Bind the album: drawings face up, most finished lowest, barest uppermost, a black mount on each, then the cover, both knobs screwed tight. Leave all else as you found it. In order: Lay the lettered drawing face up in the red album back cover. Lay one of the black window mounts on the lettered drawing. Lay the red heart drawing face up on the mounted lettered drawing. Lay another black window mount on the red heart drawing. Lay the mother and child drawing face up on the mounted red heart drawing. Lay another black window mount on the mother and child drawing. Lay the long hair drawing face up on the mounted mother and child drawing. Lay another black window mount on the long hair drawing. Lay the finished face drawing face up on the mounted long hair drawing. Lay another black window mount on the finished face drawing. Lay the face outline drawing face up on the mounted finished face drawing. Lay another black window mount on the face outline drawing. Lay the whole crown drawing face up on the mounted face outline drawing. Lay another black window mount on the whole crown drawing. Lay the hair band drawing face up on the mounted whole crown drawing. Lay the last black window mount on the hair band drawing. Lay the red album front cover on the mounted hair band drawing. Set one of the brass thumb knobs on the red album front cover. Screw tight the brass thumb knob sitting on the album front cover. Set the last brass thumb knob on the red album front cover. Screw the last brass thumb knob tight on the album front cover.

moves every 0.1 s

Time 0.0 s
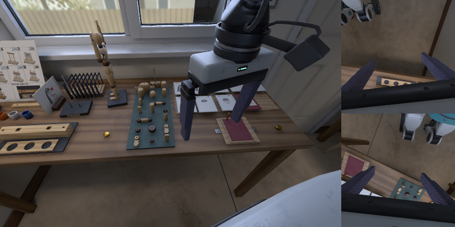C544 R525566305500600500408500461128e597482288 L375567262500600500408500461128e385494188

hold
R500497500 L500497500
R500491500e500491500 L500491500e500491500
R500483500e500482500 L500482500e500482500
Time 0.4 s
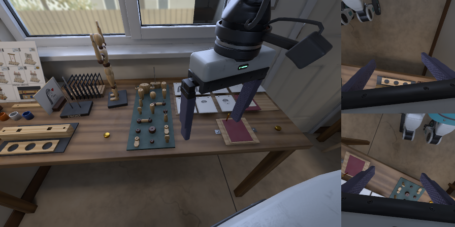C544 R525566305500600500408500461128e597483288 L375566262500600500408500461128e385495188

R500477500e500478500 L500477500e500478500
R500474500e500478499 L500475500e501478500
R500476500e500479499 L500476500e501478500
R500480500e500480500 L500479500e500479500
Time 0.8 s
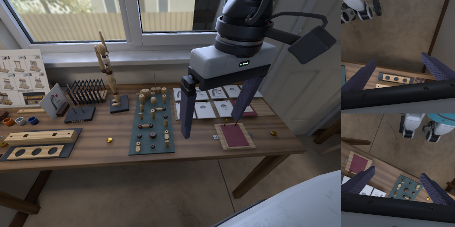C544 R525564305500600500408500461128e597482287 L375565262500600500408500461128e385494188

R500485500e499480502 L500485500e499481500
R500492500e499486502 L500493500e498487500
hold
L500500500
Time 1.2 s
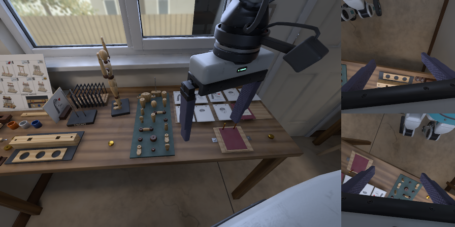C544 R525567305500600500408500461128e597482288 L375567262500600500408500461128e385494188

hold
hold
hold
B501500494
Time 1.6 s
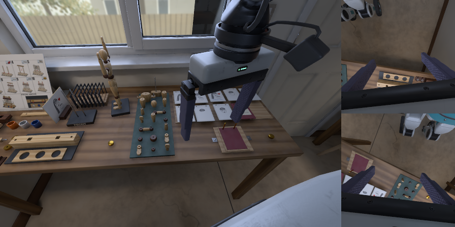C544 R525566305500600500408500461128e597482288 L375567262500600500408500461128e385494188

B502500482
B504500467
L501500501 B506500454
R501500500 L501500502 B508500443
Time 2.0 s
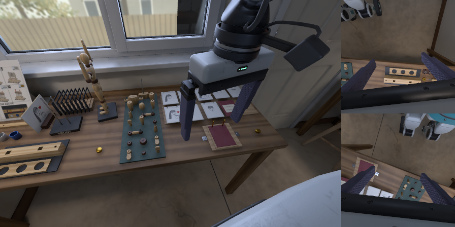C544 R525566305500600500408500461128e595482290 L375567263500600500408500461128e385494185

B509499435
R501500500 B510499429
B510499428
B509500430
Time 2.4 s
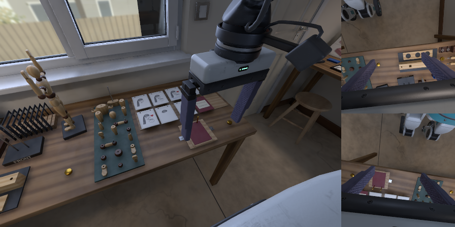C544 R525566305500600500408500461128e595482290 L375567263500600500408500461128e386494185

B508500435
B507499443
R500500500 B506499454
B505500467
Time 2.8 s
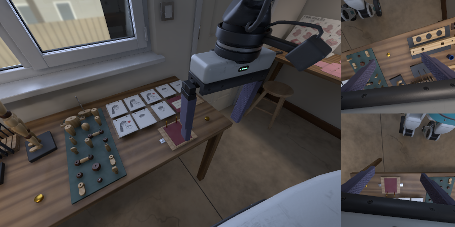C544 R525566305500600500408500461128e596482289 L375567263500600500408500461128e385494187

L499500499 B503500482
B503500496
R499500500 L499500498 B511500505
B525501511
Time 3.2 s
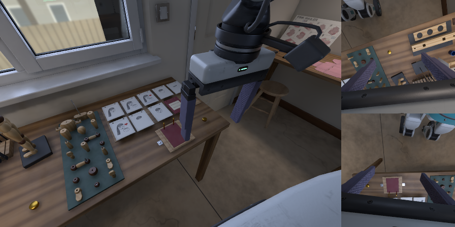C544 R525566305500600500408500461128e597483287 L375566262500600500408500461128e385494188

B539501516
R498501503 B549501520
B556501523
B560501525
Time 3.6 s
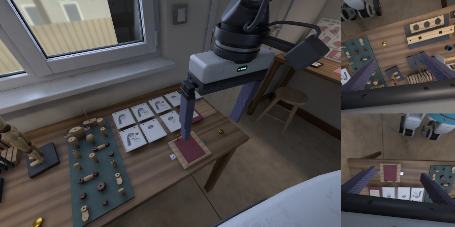C544 R525566305500600500408500461128e598482284 L375567262500600500408500461128e385494186

L500500500 B560501525
B557501523
B551501521
B541501517
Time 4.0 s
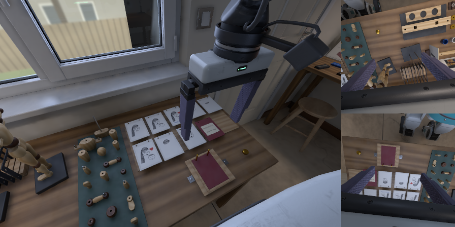C544 R525566305500600500408500461128e598482285 L375567262500600500408500461128e385494186

B528501512
L501499499 B515500506
hold
L501499499
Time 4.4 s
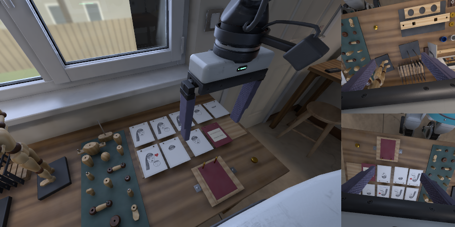C544 R525566305500600500408500461128e597482288 L375567262500600500408500461128e385494188

hold
hold
hold
hold
hold
